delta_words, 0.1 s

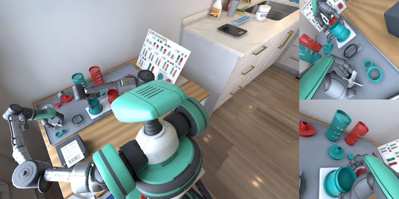R -353 695 589, 0 100 0, -4 0 100, 70, tips 15 4 125, 24 90 125, 6 89 125, -10 43 56, -22 41 51. L -561 758 478, 0 100 1, -79 1 -62, 33, tips 15 -23 124, 24 -71 126, 6 -71 125, -10 -40 66, -22 -39 59. Base. Camera 786, -1 75 66, 100 2 0

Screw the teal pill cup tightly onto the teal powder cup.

R down 1 ccw 5 open 10t500493500i500507500m500508500r500498504l500500502 L down 1 tipaway 0 open 1t500500500i500500500m500500500r500500500l500500500 B500500500
